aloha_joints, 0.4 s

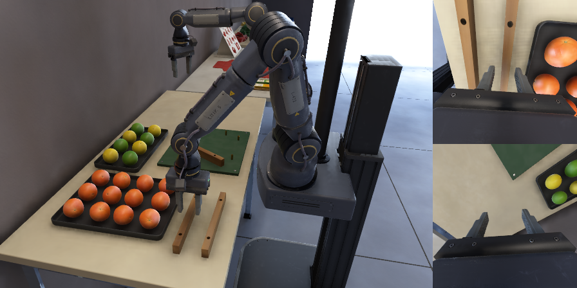R joints 1 34 4 60 -22 87 34, 561 -281 230, 0 0 -100, 50 86 0, 68. L joints 22 15 -6 119 -26 39 -97, 338 372 37, 0 0 -100, 100 1 0, 40. Torso joints 516. Base. Camera 116 1043 628, 19 -86 -48, -98 -22 1
[0.384, 0.256, -0.101, 2.083, -0.453, 0.688, -1.701, 0.37, 0.011, 0.587, 0.062, 1.050, -0.388, 1.521, 0.590, 0.61, 0.516, 0.000, 0.000, 0.000]

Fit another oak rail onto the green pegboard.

[0.385, 0.261, -0.104, 2.084, -0.459, 0.679, -1.698, 0.37, 0.011, 0.587, 0.062, 1.050, -0.388, 1.521, 0.590, 0.61, 0.516, 0.000, 0.000, 0.000]
